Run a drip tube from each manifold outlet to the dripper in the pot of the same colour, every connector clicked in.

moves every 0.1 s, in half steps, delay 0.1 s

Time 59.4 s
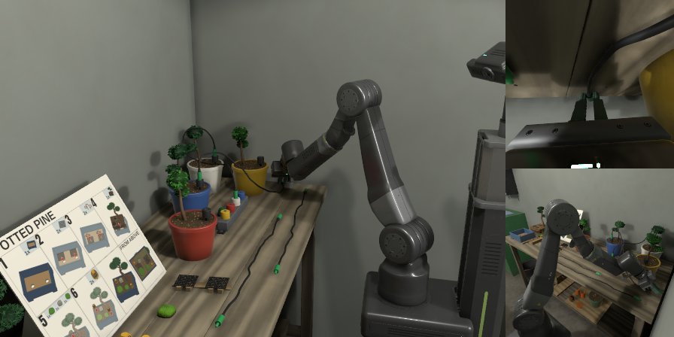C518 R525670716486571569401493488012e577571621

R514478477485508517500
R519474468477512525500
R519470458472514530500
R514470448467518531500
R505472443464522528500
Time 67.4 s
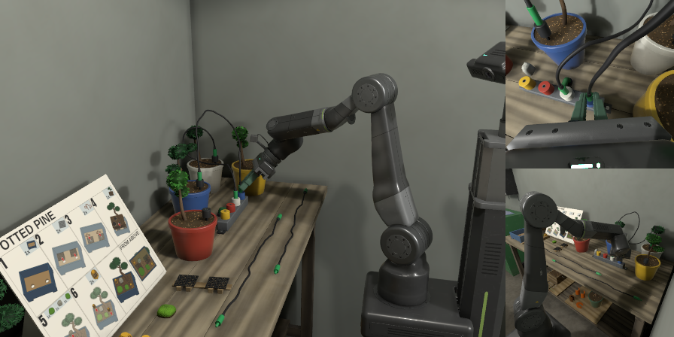C518 R487654661430571494492500600012e584564605

hold
R502500499
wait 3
R506496500
R513494499502498501500
R525496498507494496500
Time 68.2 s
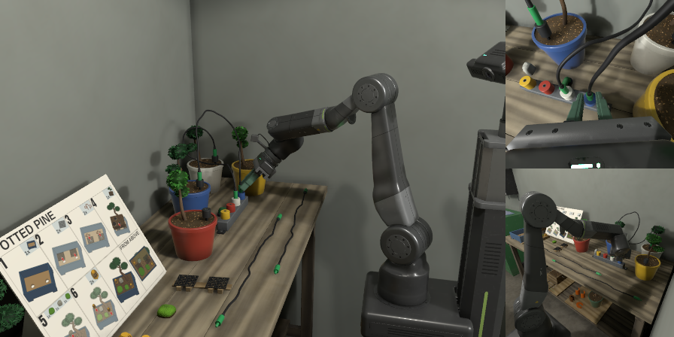C518 R488654661430571494492500600022e584564605

R534500497511490490506
R541502492517486482500
R545502487521480475513
R543502478527476468500
R540504473532474465507
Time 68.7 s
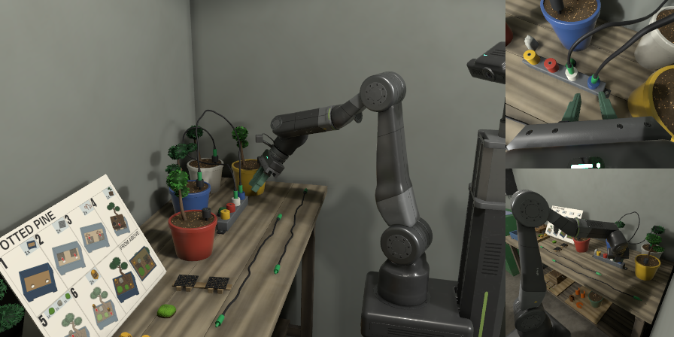C518 R498654659443582497478488597035e589562601

R537502468532470463500
R535502468533470461500
R531502467532472463500
R530502464532472465500
R528500464532472463500
